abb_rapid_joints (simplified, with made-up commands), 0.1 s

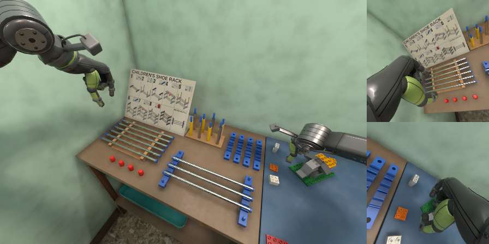R joints 96 54 -115 95 -128 63 -97, 557 -357 90, -4 -6 -100, 88 -48 0, 25, tips 16 19 108, 17 74 107, 6 44 73, -10 40 65, -21 40 59. L joints 137 69 -110 113 89 -78 43, 454 310 363, 0 0 -100, -100 1 0, 25, tips 15 -19 125, 15 -75 125, 6 -44 74, -10 -40 67, -21 -39 59. Torso joints 400. Base. Camera 106 14 598, 75 13 -65, 17 -99 0
T_ROB_R: MoveAbsJ [95.9,54.5,-115.3,94.9,-128.2,63.4,-96.5], v10, fine, tool0;
T_ROB_R: g_MoveTo 25.4;
T_ROB_R: Set_thumb [15.9,18.5,107.8];
T_ROB_R: Set_index [16.7,74.1,106.7];
T_ROB_R: Set_middle [6.3,43.7,73.3];
T_ROB_R: Set_ring [-10.0,40.1,65.4];
T_ROB_R: Set_little [-21.1,39.5,58.7];
T_ROB_L: MoveAbsJ [137.5,68.6,-110.5,112.7,89.2,-78.5,43.1], v10, fine, tool0;
T_ROB_L: g_MoveTo 25.2;
T_ROB_L: Set_thumb [15.4,-19.1,124.5];
T_ROB_L: Set_index [15.0,-74.9,125.2];
T_ROB_L: Set_middle [6.2,-43.6,73.9];
T_ROB_L: Set_ring [-9.7,-39.7,66.6];
T_ROB_L: Set_little [-21.0,-39.4,59.1];
Set_torso [400.0];
Set_base [0.0,0.0,0.0];

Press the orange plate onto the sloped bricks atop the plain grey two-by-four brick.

T_ROB_R: MoveAbsJ [93.5,55.5,-115.5,97.2,-130.7,57.0,-98.5], v200, fine, tool0;
T_ROB_R: g_MoveTo 27.3;
T_ROB_R: Set_thumb [15.9,18.0,106.5];
T_ROB_R: Set_index [16.4,76.6,107.2];
T_ROB_R: Set_middle [6.3,43.5,74.0];
T_ROB_R: Set_ring [-9.7,40.4,66.2];
T_ROB_R: Set_little [-21.0,39.5,59.6];
T_ROB_L: g_MoveTo 25.4;
T_ROB_L: Set_thumb [15.3,-19.1,124.6];
T_ROB_L: Set_index [15.7,-74.7,125.2];
T_ROB_L: Set_middle [6.2,-43.9,74.1];
T_ROB_L: Set_ring [-9.6,-39.9,67.1];
T_ROB_L: Set_little [-20.8,-39.4,59.2];
